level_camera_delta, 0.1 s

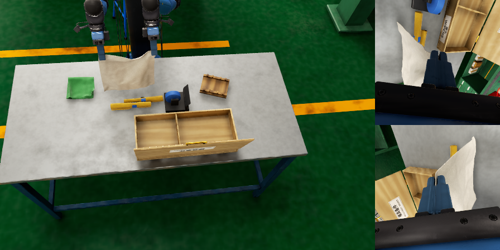R -305 1161 973, 9 86 -51, -15 51 84, 4. L -69 1161 1017, 9 86 -50, 15 -51 -85, 2. Base. Camera 2312, 7 88 48, 100 -8 0

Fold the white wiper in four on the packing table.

R500501499500500500496 L501501498500500500498 B500500500
